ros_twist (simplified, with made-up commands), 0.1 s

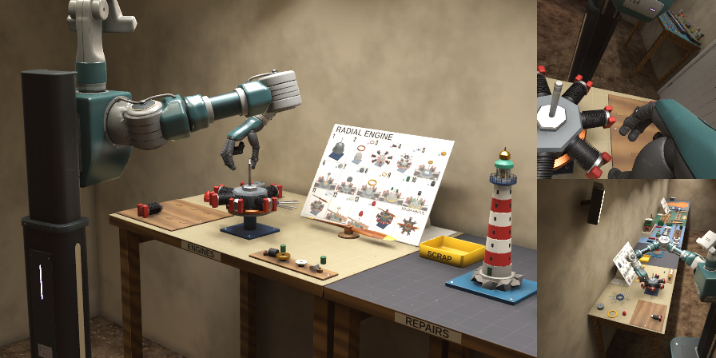R 478 -178 968, -8 -7 -99, -73 69 1, 43, tips 15 18 124, 24 76 126, 6 76 125, -10 41 66, -21 39 60. Base. Camera -1440 -1361 1433, 85 48 -22, 50 -87 0

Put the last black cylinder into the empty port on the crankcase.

twist: {linear: {x: -0.063, y: 0.170, z: -0.015}, angular: {x: 0.07, y: -0.05, z: 1.36}}
gripper: {position: 0.043}
thumb: {thumb_x: 0.000, thumb_y: 0.000, thumb_z: 0.000}
index: {index_x: 0.000, index_y: 0.000, index_z: 0.000}
middle: {middle_x: 0.000, middle_y: 0.000, middle_z: 0.000}
ring: {ring_x: 0.000, ring_y: 0.000, ring_z: 0.000}
little: {little_x: 0.000, little_y: 0.000, little_z: 0.000}
cmd_vel: {linear: {x: 0.000, y: 0.000}, angular: {z: 0.00}}
